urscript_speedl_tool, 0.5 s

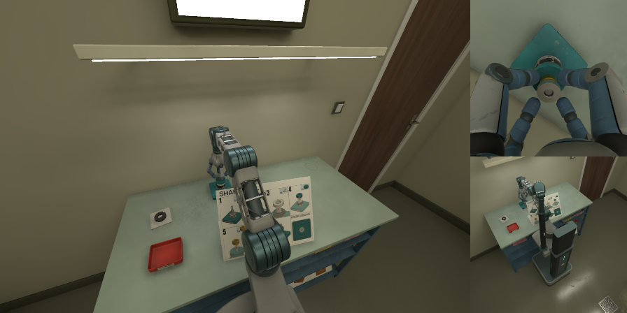R -87 597 696, 0 100 0, -96 0 -29, 43, tips 0 -31 158, 31 0 157, 0 31 157, -31 0 157. Base. Camera 728, 0 56 83, 100 0 0

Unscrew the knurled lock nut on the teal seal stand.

speedl(in_tool([0.001, 0.000, -0.001, 0.00, -0.01, 2.08]), a=5)
rq_move(187)
set_thumb([0.000, 0.000, 0.000])
set_index([0.000, 0.000, 0.000])
set_middle([0.000, 0.000, 0.000])
set_ring([0.000, 0.000, 0.000])
set_base([0.000, 0.000, 0.000])
